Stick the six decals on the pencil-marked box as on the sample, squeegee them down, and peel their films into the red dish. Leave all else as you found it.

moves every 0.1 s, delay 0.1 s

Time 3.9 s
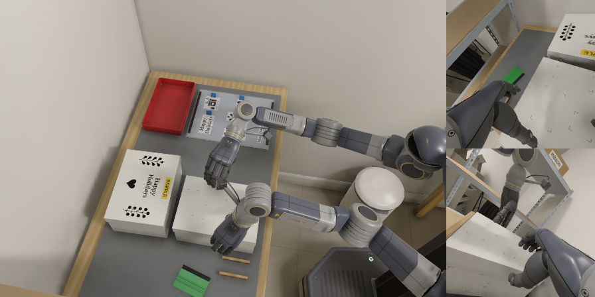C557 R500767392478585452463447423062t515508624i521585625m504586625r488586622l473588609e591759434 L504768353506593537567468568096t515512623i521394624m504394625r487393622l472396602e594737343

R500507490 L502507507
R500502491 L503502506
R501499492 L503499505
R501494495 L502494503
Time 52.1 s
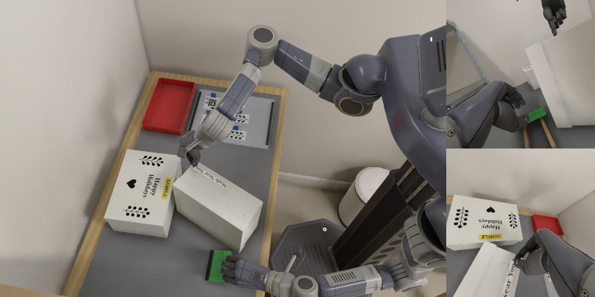C557 R478745397508598480431520569000t515539624i517550625m506545564r490542557l478541552e528684457 L508781330452580537582556486020t515471625i521436626m504435625r488435622l472433609e629764318

R500505494500500500500
R501505497
R502506498
R502506499
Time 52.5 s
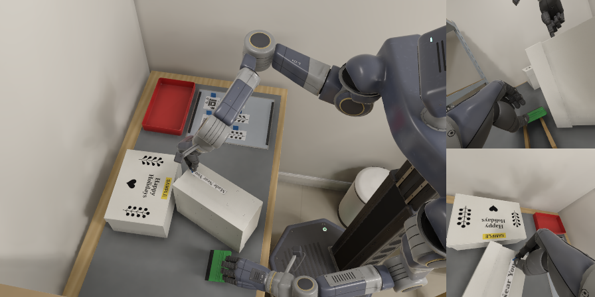C557 R477748394509598480431521570000t515539624i517550625m506545564r490542557l478541552e527685456 L508781330452580537582556486020t515471625i521436626m504435625r488435622l472433609e629764318

R502504499
hold
hold
Rt501506498i500497499
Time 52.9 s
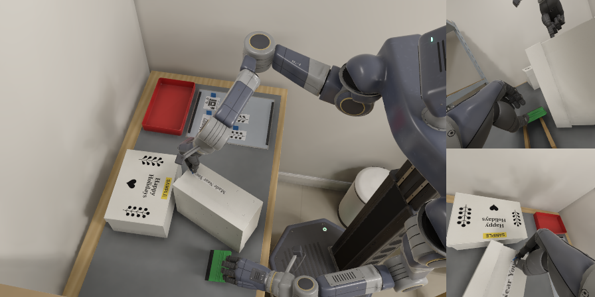C557 R477749394508598480431520570000t515540624i517550625m506545564r490542557l478541552e527686455 L508781330452580537582556486020t515471625i521436626m504435625r488435622l472433609e629764318

Rt501502500i500499500
Rt500499500i500501500
Rt500498500i500502501
Rt500497500i500503501
Rt500496500i499504501
